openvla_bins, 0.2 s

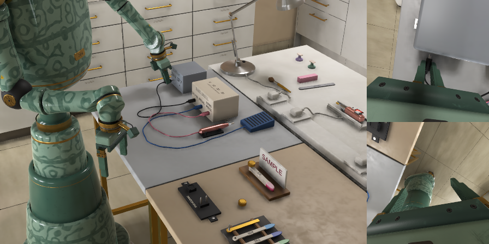R -208 120 1537, 1 86 51, -37 48 -80, 110. L -74 -189 2295, 24 77 58, 43 45 -78, 13. Base. Camera 1044, -1 -86 -51

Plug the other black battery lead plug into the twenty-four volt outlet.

128 128 128 128 128 128 255 130 127 129 128 128 128 1 128 128 128
